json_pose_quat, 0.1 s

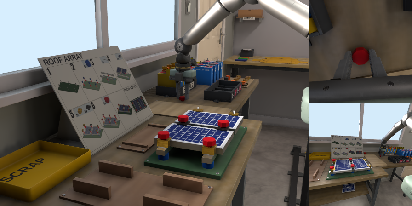R -77 -601 842, 0 0 -100, 14 99 0, 30. Base. Camera 1302 -129 1197, -88 -39 -26, -40 92 -1
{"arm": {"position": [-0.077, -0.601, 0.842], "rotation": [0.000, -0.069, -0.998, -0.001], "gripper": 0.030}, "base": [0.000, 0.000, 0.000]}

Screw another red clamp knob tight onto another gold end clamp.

{"arm": {"position": [-0.070, -0.598, 0.858], "rotation": [0.000, -0.045, -0.999, -0.001], "gripper": 0.000}}
